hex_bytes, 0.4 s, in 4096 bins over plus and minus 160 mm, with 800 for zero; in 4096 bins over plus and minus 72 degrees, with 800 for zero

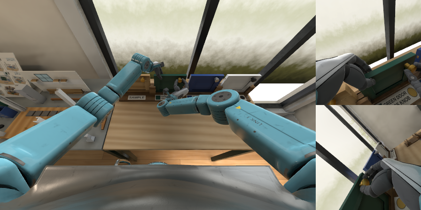R 142 467 495, 0 1 100, 100 3 0, 18, tips 15 27 124, 25 60 126, 6 62 125. L 19 460 534, 43 91 0, 0 0 -100, 13, tips 14 -33 124, 22 -61 126, 5 -61 125. Base. Head 0 56. Camera 632, 0 83 56, 100 0 0

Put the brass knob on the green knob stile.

7F280C8098038008E4F718008008007F27EB7F0800800800800800800800800800FFF800800800800800800800800800800800800800800
